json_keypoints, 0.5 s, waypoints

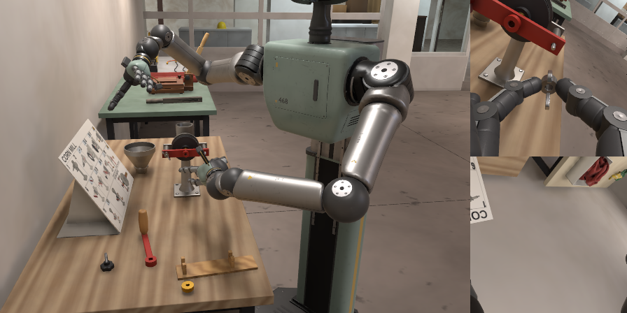R 461 -407 415, 68 52 -51, -24 82 52, 126, tips 0 -86 138, 23 83 141, 0 84 141, -23 84 141. L 289 -226 198, -53 -84 -13, -80 44 40, 11, tips 0 16 145, 23 -86 142, 0 -13 147, -23 -77 145. Base. Camera 1074 724 696, -64 -68 -36, -73 69 1
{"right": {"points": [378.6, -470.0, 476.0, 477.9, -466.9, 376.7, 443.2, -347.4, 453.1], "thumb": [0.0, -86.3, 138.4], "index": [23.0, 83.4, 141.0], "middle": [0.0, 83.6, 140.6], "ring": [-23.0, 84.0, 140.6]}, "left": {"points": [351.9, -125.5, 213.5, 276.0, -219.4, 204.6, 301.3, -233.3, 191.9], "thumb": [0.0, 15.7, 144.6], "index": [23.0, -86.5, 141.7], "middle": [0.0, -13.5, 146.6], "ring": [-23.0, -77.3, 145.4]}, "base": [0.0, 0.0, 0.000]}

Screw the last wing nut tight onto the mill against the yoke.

{"right": {"points": [378.2, -470.2, 476.1, 477.6, -467.1, 376.8, 442.8, -347.5, 453.2], "thumb": [0.0, -86.2, 138.5], "index": [23.0, 83.7, 140.8], "middle": [0.0, 84.2, 141.2], "ring": [-23.0, 83.7, 140.5]}, "left": {"points": [328.3, -169.9, 200.0, 254.7, -265.1, 203.1, 269.6, -274.8, 193.3], "thumb": [0.0, 6.5, 140.9], "index": [23.0, -88.6, 140.3], "middle": [0.0, 1.6, 140.5], "ring": [-23.0, -77.2, 145.4]}, "base": [-0.1, 0.1, 0.000]}
